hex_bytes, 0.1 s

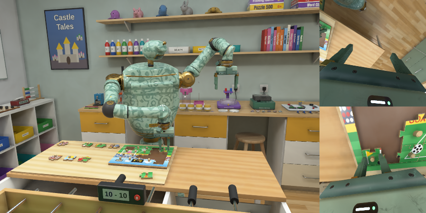R 14 522 1289, 0 100 0, -100 0 9, 34. L 386 196 1409, 0 100 0, 99 0 15, 110. Base. Camera 555, -1 21 98, 100 2 0

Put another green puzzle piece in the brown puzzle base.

8037FE7E5800800800B1C800800800800800800000800800800
